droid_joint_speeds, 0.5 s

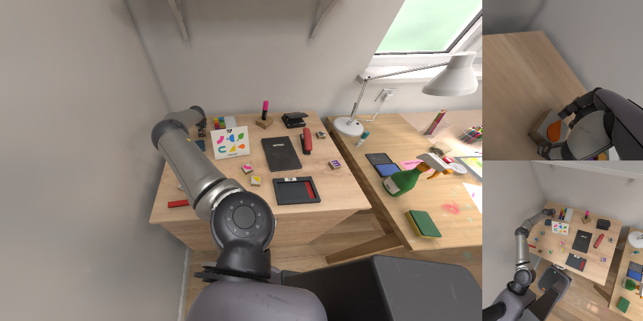R joints 97 39 -56 56 -104 27 159, 350 -711 824, 0 0 -100, 24 -97 0, 25, tips 13 12 105, 13 63 105, 5 37 63, -9 34 56. Torso joints 742. Base. Head -83 52. Camera 60 -78 1409, 7 -61 -79, -99 -12 0

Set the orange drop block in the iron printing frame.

[0.21, -0.08, -0.17, 0.13, -0.06, 0.09, -0.01, 0.90, 0.002, 0.037, -0.006, 0.005, -0.034, -0.008, 0.000, -0.001, -0.010, 0.000, 0.000, -0.009, 0.000, 0.000, 0.000, 0.000, 0.00, 0.00]
